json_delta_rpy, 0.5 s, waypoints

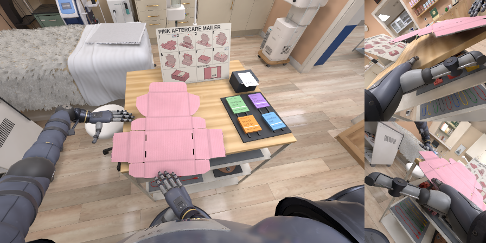R 218 24 833, 22 16 -96, 87 41 27, 96, tips 122 2 32, 27 143 97, 5 152 103, -17 143 100, -38 124 85. L 580 268 842, -4 -30 -95, -17 94 -29, 96, tips 122 -1 31, 27 -144 97, 5 -153 102, -17 -145 97, -39 -125 82. Base. Head -8 54. Camera 122 -10 1481, 58 -8 -81, -14 -99 0

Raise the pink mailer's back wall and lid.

{"right": {"position": {"x": 0.7, "y": -0.7, "z": -1.3}, "rotation": {"roll": -0.2, "pitch": 0.6, "yaw": -0.1}, "thumb": {"thumb_x": -0.1, "thumb_y": -1.3, "thumb_z": -0.7}, "index": {"index_x": 0.1, "index_y": 0.6, "index_z": -0.4}, "middle": {"middle_x": -0.4, "middle_y": -0.7, "middle_z": 0.6}, "ring": {"ring_x": -1.0, "ring_y": 4.3, "ring_z": -5.4}, "little": {"little_x": -0.1, "little_y": -0.1, "little_z": 0.1}}, "left": {"position": {"x": 0.1, "y": -72.2, "z": 0.4}, "rotation": {"roll": -1.4, "pitch": -0.3, "yaw": -0.5}, "thumb": {"thumb_x": 0.6, "thumb_y": -0.1, "thumb_z": 0.0}, "index": {"index_x": 0.1, "index_y": 0.0, "index_z": 0.0}, "middle": {"middle_x": -0.6, "middle_y": 0.6, "middle_z": 0.6}, "ring": {"ring_x": 0.1, "ring_y": 0.1, "ring_z": 0.1}, "little": {"little_x": 0.1, "little_y": 0.1, "little_z": 0.1}}}
